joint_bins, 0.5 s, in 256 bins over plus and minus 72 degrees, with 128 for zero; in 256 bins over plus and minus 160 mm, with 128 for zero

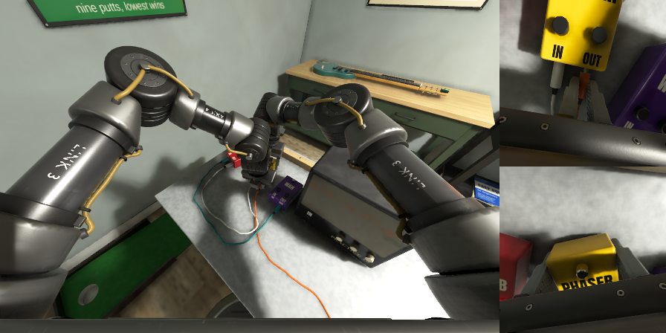R joints 98 -6 -129 49 -62 31 -6, 654 -80 18, 1 0 -100, -40 -91 0, 74. L joints 107 -7 -123 96 -50 -4 -12, 528 -44 30, 28 -13 -95, -41 -91 0, 12. Torso joints 673. Base. Camera 131 0 549, 69 0 -72, 0 -100 0

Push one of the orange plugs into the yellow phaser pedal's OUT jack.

128 128 128 128 128 128 128 148 127 127 128 124 128 130 125 0 128 128 128 128
